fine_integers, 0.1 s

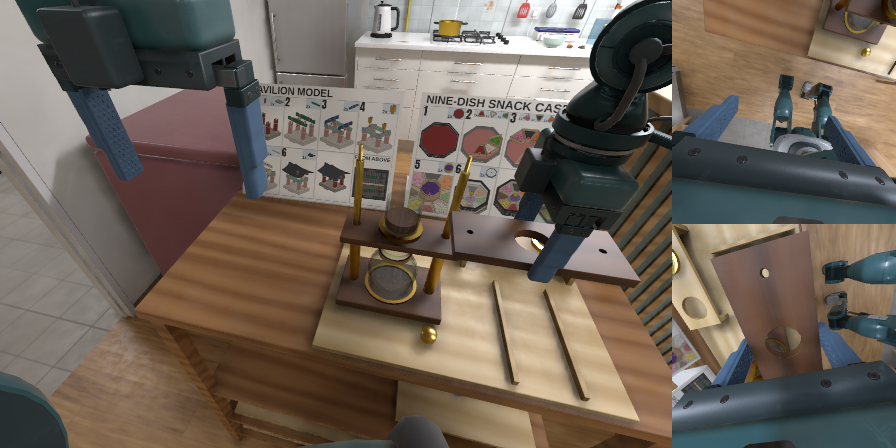R 420 -148 244, 0 0 -100, -100 0 0, 79. L 297 190 366, 0 0 -100, 0 -100 0, 110. Base. Camera 112 19 492, 75 18 -64, 23 -97 0
42006,-14770,24353,-22149,22250,-50,7909,29704,18953,36615,-31409,4,-2,11000,0,0,0

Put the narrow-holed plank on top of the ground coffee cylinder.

41135,-10663,27953,-22155,22252,0,6951,29706,18987,36595,-31416,0,-10,11000,4,-6,0
